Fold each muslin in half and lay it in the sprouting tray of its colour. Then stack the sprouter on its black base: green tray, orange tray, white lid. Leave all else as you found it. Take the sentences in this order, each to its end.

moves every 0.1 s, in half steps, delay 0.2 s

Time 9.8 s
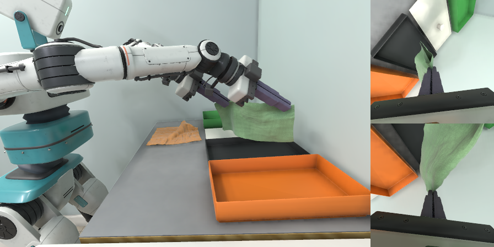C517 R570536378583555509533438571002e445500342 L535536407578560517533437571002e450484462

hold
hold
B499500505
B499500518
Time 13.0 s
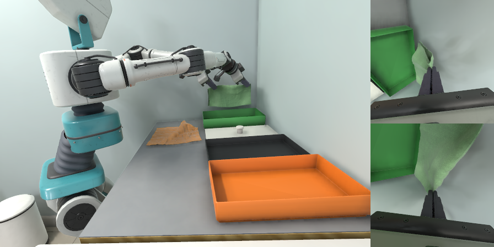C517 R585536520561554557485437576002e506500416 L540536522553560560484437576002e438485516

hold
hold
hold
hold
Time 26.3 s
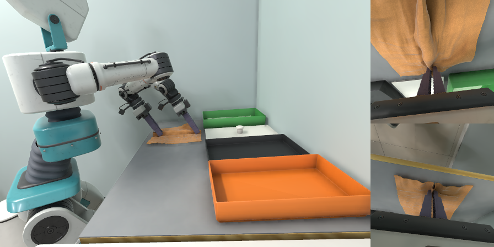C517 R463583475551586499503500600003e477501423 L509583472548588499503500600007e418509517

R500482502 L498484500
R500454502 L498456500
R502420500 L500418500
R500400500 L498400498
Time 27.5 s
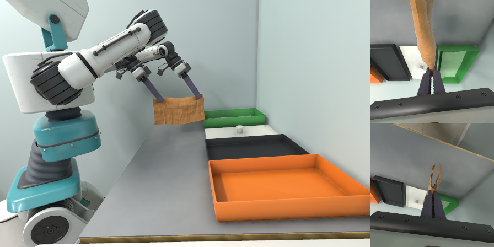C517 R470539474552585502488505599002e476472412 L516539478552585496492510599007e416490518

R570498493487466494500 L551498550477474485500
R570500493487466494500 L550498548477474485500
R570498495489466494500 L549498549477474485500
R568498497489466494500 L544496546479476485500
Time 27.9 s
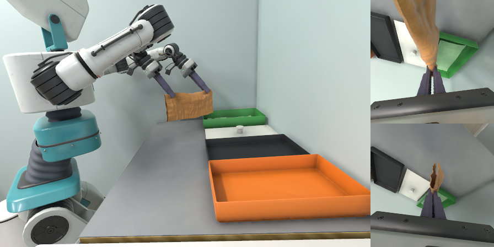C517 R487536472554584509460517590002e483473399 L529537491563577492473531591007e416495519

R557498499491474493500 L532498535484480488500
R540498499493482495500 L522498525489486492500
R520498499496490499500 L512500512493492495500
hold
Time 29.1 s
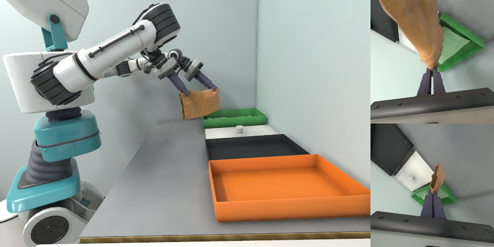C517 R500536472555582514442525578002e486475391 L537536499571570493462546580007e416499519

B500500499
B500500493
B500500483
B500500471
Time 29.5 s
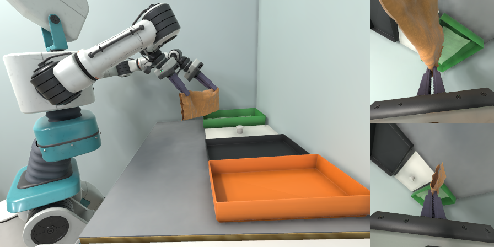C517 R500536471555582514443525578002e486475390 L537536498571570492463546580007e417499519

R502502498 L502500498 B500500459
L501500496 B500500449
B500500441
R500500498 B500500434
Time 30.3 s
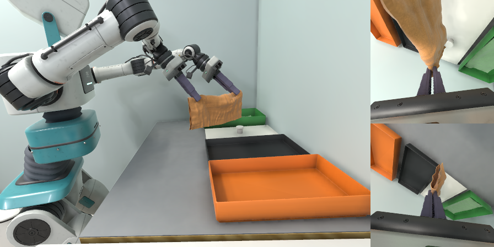C517 R511536426557582495472525593002e471475355 L555536440565570470491546588007e447499499

B500500425
L498500500 B500500429
B500500435
L500500502 B500500442
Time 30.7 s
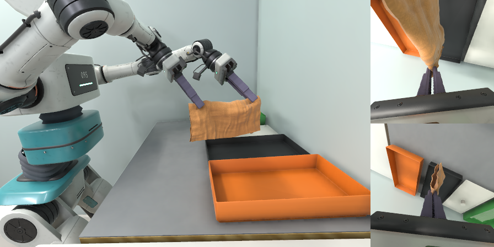C517 R510536399554582484491525596002e458475339 L556536403557570457509546588007e461498485

B500500451
L500500502 B500500461
L501500504500502500495 B500500472
R500500502 B500500483
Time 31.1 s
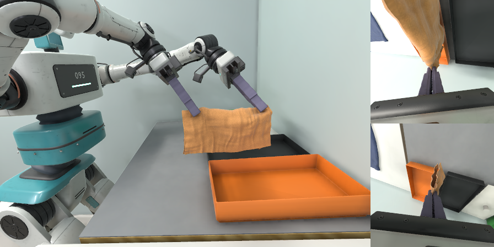C517 R505536376551582475507525597002e443475325 L551536373549570448524546585003e471498468

R503500504 L501500504 B502500492
B511500486
R500500500 B525500469
L503506493 B536499453
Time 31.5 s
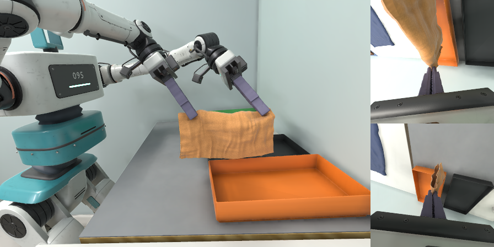C517 R504536369550582472513525596002e438475320 L549535363546570445530546584002e477499462

L503506493 B541498447
R500500498 B538498451
B527499464
B512500483
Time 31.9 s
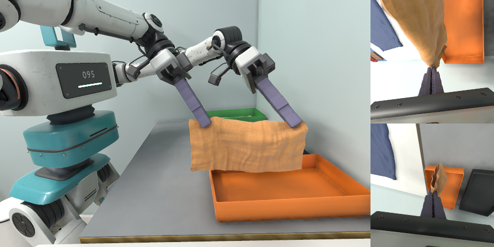C517 R511536349545582466525525593002e438475311 L555536337538570440540546579002e493499447

R499498504 L499494504
hold
R500500502 L500500502
hold
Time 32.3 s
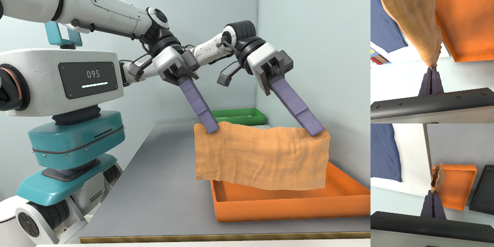C517 R512536342544582464529525592002e438475306 L556536328536570438544546577002e501499437

L500500500500498500500
hold
L500500500
hold
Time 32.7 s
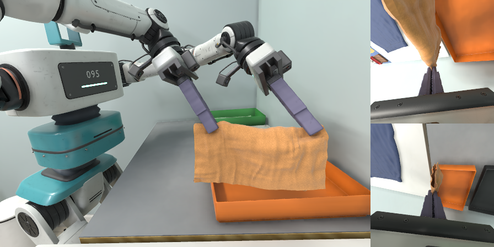C517 R512536342544582464529525592002e438475306 L556536328536570438543546578002e501498438

hold
hold
R517500493498492500500 L521500507494494503500
R536502486494484503500 L545500513489488506500
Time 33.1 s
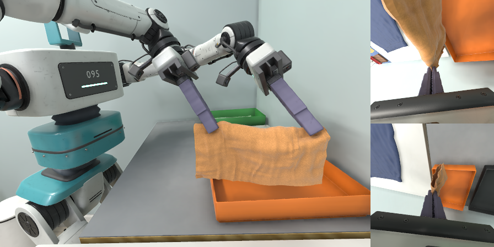C517 R512536342544582464529525592002e438475306 L556536328536570438543546578002e501498438

R557504478491476506500 L566502520481482507500
R567504477489470506500 L577502524477478508500
R558506480490474504500 L566506522481480507500
R542508485494480501500 L545508513487486504500
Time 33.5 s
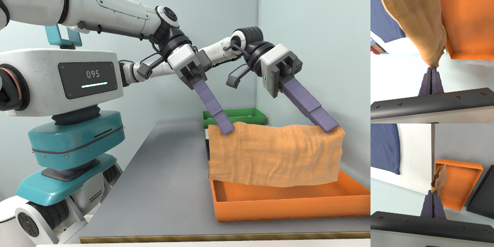C517 R521536338546582466516530594002e439476306 L567536331540565435533556576002e502501439

R521504492 L521506507494492501500
R506500497 L509500503498496500500
L500498500
R500500500
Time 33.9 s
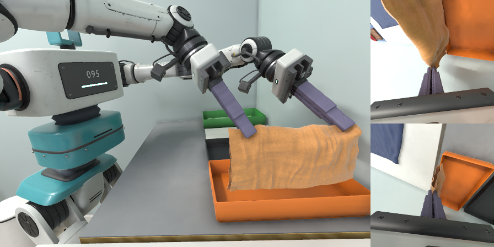C517 R529538336549581469504534594002e441479306 L575538334544561434524563574002e502504440

L500500500
hold
hold
hold
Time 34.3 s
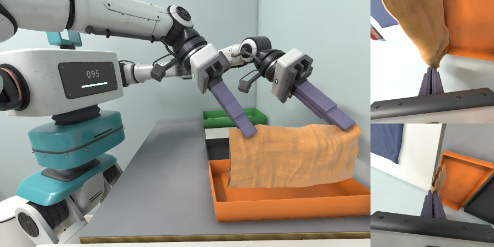C517 R529538336549581468504534594002e441479306 L575538334544561434524563574002e502504440

hold
hold
hold
hold
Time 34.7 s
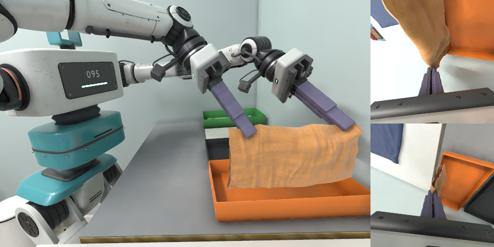C517 R529538336549581469504534594002e441479306 L575538334544561434524563574002e502504440

hold
hold
hold
hold
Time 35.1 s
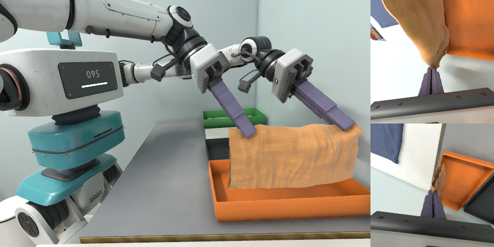C517 R529538336549581469504534594002e441479306 L575538334544561434524563574002e502504440

R500508512 L500508512
R500518522 L500518522
R500542514 L500542514
R500564500498500500500 L500566500
R501570504 L500570502502500502500
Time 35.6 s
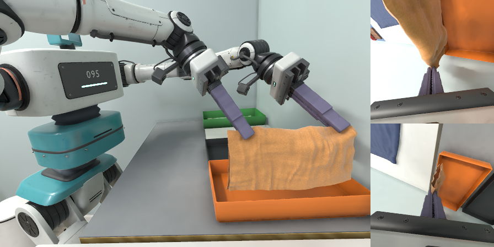C517 R529542339549581468504534594002e443481307 L575542337544561434524563574002e504506444

R502562522498500500500 L501562520504500501500
R500550536494498501500 L502548538508500499500
R501540544492500501500 L501542544510500498500
R502538546492500501500 L501538544512500500500
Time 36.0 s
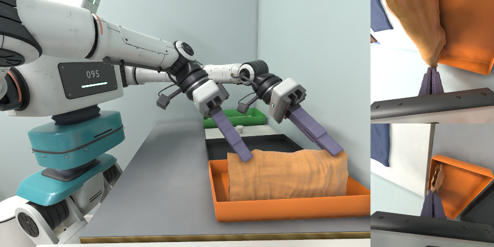C517 R529555341549581467504536593002e445485309 L575555339544563436523561576002e504511445

R503538546494500499500 L501540544512500502500
R503542544494500499500 L503542540510500500500
R501546540494500501500 L502544536510500500500
R503546540494500501500 L501546532510500500500
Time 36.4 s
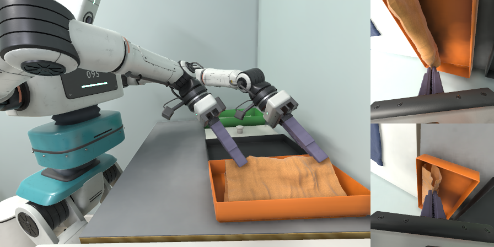C517 R529563351549579463504541591002e452489318 L575563349544568441524555580002e505513451

R502546538494500499500 L501546532510500500500
R501542532494498499500 L501542528510500498500
R500532526494498501515 L502534524508500499516
R500518514 L500518514
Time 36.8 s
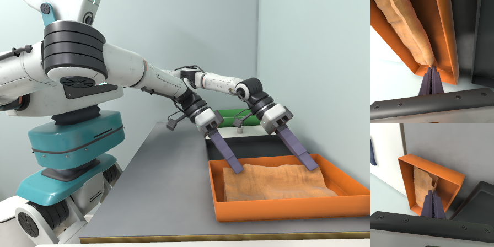C517 R530573360549577459504545589002e457495328 L576573356544572446524548584002e505516455

R501504506 L501504508
hold
hold
hold
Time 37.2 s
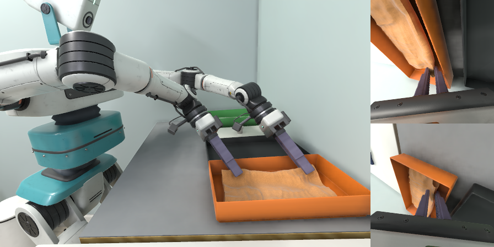C517 R530577363548576457503547588017e459498333 L576577359544573448524546585018e505517457

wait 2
R488482504 L488482504
R475464510 L477464510
R468448513 L468448515
R464446514500502500500 L465446520502500502500
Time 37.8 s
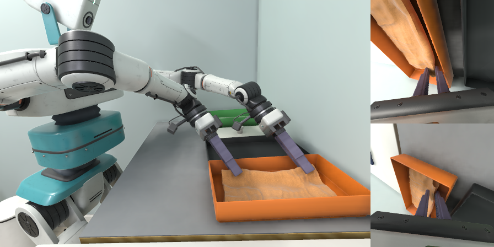C517 R528574363548576458503547588017e458495332 L574574360544573448524546585018e506515460

R463454512502504502500 L470456541505500503500
R465470508505504503500 L474470567507500507500
R468486503505504505500 L482488590512500512500
R472496501507506505500 L489500603514500514500
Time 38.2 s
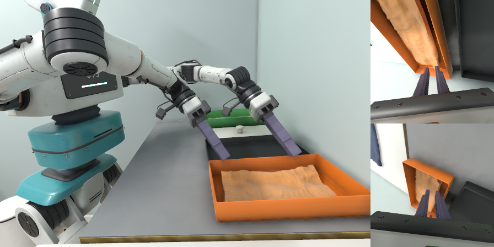C517 R521564366548577458504546589017e457490331 L568564365544574449524545586018e506510467

R473502498507506505500 L489506609514500514500
R475504498507506507500 L489504609514498514500
R474504500507506507500 L489502609516498514500
R473502498507506505500 L491504609516500514500
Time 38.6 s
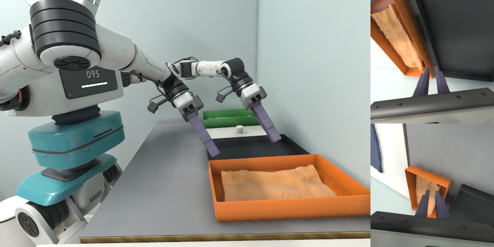C517 R514563366543581460506542591017e455488327 L564563389536583458519538591018e503506485

R473502498507506505500 L489506609514500514500
R476502500507506507500 L490504611514498514503
R476502500509506507500 L489502609516498514500
R473502498509506505500 L489502607517498516500e480488538
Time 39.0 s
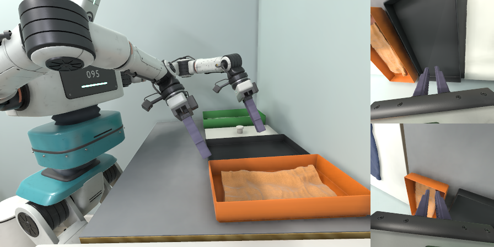C517 R509563366538585463509537593017e454488323 L562564413528590468515529594018e498505498

R473504498507506505500 L489504607517498516500e478484536
R474504500507506505500 L489504609516498514500e479490534
R476502500507506507500 L490502611514500514500
R475498498507506507500 L491500609514500514500
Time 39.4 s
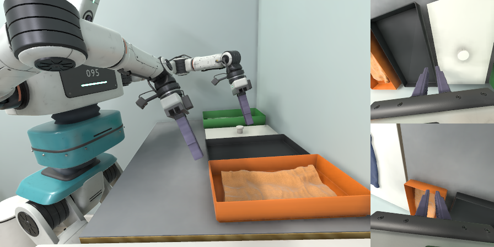C517 R503564366533588466511532594017e453489320 L559564437519596479511519597021e493502506

R473502498507506505500 L489502609516498514500
R473502498507506505500 L489502607516498512500
R474502500507506505500 L489502607516498512500
R476502500507506505500 L490500603514498512500
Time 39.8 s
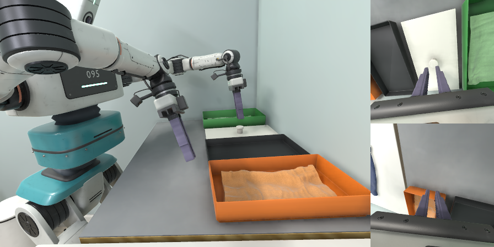C517 R498564365528591470514527595017e451489317 L557564458510599488509511599021e490502511

R480502499507506505500 L493500580512498510500
R488500500505504503500 L495500556509500507500
R494500499 L497500529
L499500508502500502500
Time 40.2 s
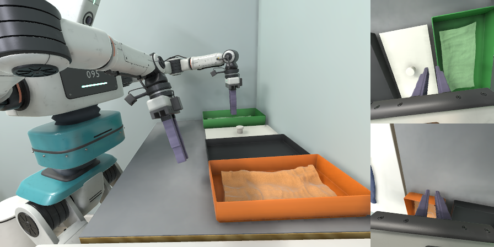C517 R493564365524593473517523596017e450490314 L555565479502600497507502600021e487502515

L500500500
hold
L500502500
L500516498
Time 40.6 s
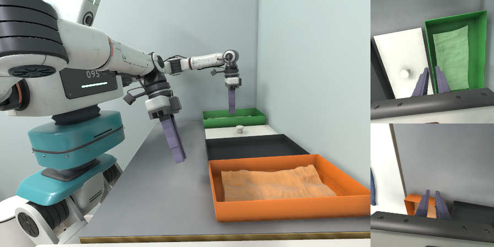C517 R492564365523594474518522596017e450490313 L554565483500600500507500600021e486502515

L500532498
L502544498
L502548498
L500542498
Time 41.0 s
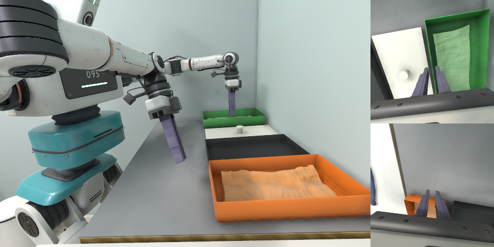C517 R492564365523594474518522596017e450490313 L554569483500600500507500600021e487504515

L500534498500500500479
L500520500
L502508500
hold
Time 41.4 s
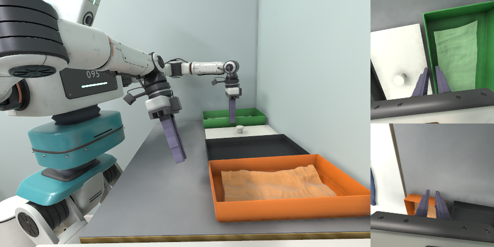C517 R492564365523594474518522596017e450490313 L554578482500600500507500600021e487506515

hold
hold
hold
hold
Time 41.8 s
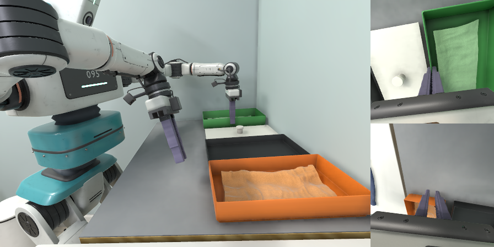C517 R492564365523594474518522596017e450490313 L554578483500600500507500600003e487506515

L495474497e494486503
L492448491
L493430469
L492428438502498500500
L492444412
